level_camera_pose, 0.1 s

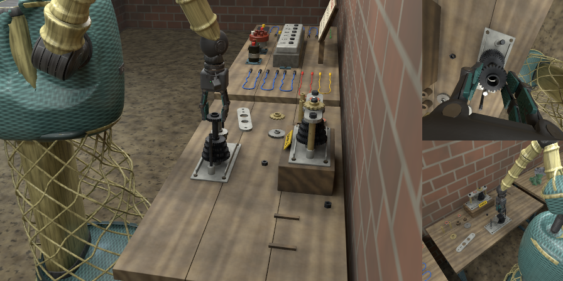R -3 594 1393, -1 100 1, -98 -1 22, 50. Base. Camera 784, -1 44 90, 100 3 0
R499649598499600501402499522050 B500500500

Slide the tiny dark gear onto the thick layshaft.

R499649598499600501402499522036
